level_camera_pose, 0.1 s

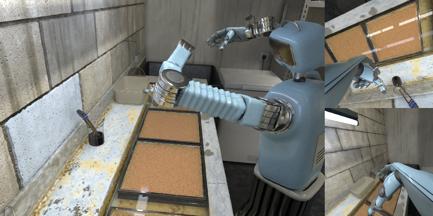R 266 209 1199, -72 67 -17, -27 -5 96, 108, tips 16 23 126, 25 155 127, 7 155 127, -11 156 122, -28 156 103. L -47 395 950, -95 23 -22, -18 -96 -22, 24, tips 17 -55 128, 16 -124 127, 7 -68 81, -10 -63 71, -21 -61 63. Camera 612, 2 42 91, 100 -4 0
R567552550428567483473495596108t500500500i500500500m500500500r500500500l500500500 L488599488405523478482404478024t500500500i500500500m500500500r500500500l500500500

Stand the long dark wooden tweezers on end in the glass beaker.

done
